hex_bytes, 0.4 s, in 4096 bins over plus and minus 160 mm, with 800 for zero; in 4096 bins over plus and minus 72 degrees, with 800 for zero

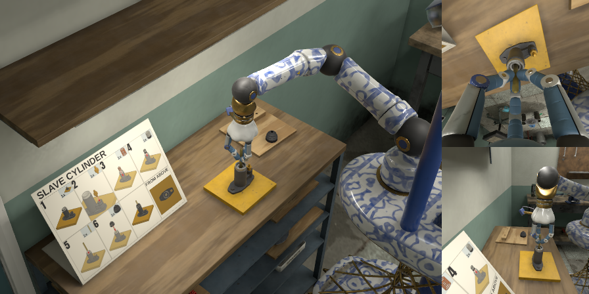R 64 1236 1328, -2 100 -1, 100 2 -8, 4, tips 0 -10 146, 10 5 146, -7 4 146. Camera 1381, 0 67 74, 100 0 0

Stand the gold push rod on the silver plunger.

7FA801830800800800F0F8007648318AA86285B759861866
